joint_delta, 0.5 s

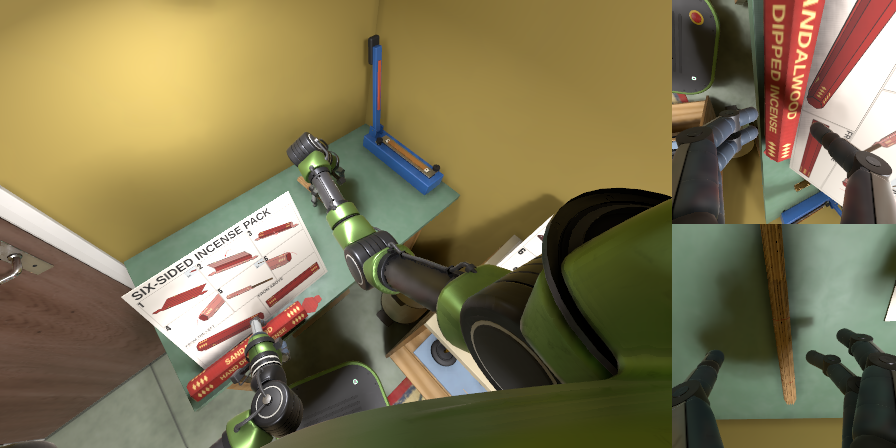R joints -8 33 67 -38 -87 -109, 703 -206 903, -2 0 -100, -41 91 0, 107, tips 0 -76 143, 12 65 147, -12 32 146. L joints -72 -36 128 -67 -82 -84, 314 80 893, 46 -7 -89, 86 29 42, 57, tips 0 38 145, 12 -37 147, -12 -37 147. Torso joints 668. Base. Head -20 57. Camera 132 -23 1661, 49 -19 -85, -34 -94 1

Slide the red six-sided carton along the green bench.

R503486502501518504461t500530503i500478500m500499500 L553516445498563515501t500500500i500499500m500500500 B500500500 E499500
